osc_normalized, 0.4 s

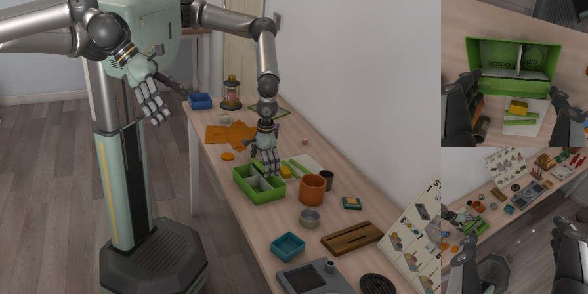R 462 -378 494, 65 20 -73, 24 -97 -5, 126, tips 0 -75 145, 23 74 147, 0 74 147, -23 74 147. L 545 49 103, 0 0 -100, -82 57 0, 121, tips 0 70 145, 23 -64 147, 0 -69 146, -23 -64 147. Base. Camera 1017 -1110 903, -42 75 -51, 87 50 1

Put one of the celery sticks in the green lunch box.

[0.000, 0.002, 0.001, 0.000, 0.000, 0.000, -1.00, 0.000, 0.000, 0.000, 0.000, 0.000, 0.000, 0.000, 0.000, 0.000, 0.000, 0.000, 0.000, -0.003, 0.002, -0.024, 0.000, 0.000, 0.000, -0.68, 0.000, 0.011, -0.007, 0.000, 0.000, 0.000, 0.000, 0.000, 0.000, 0.000, 0.000, 0.000, 0.000, 0.000, 0.000]
